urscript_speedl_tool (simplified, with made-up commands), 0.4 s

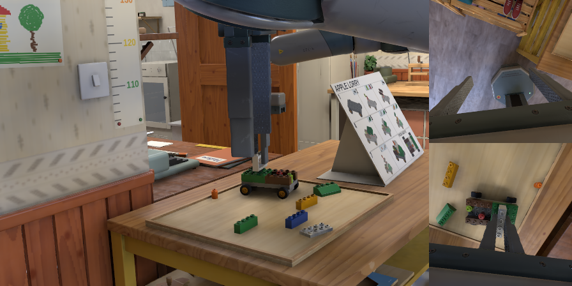R 101 316 1319, 0 100 -1, -90 1 44, 15. L 42 122 638, 0 100 0, 24 0 97, 128. Base. Camera 1212, -1 20 98, 100 5 0

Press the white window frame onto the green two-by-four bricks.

right: speedl(in_tool([0.000, 0.000, 0.004, 0.00, 0.00, 0.00]), a=5)
right: rq_move(255)
left: speedl(in_tool([0.000, 0.000, 0.000, 0.00, 0.00, 0.00]), a=5)
left: rq_move(0)
set_base([0.000, 0.000, 0.000])
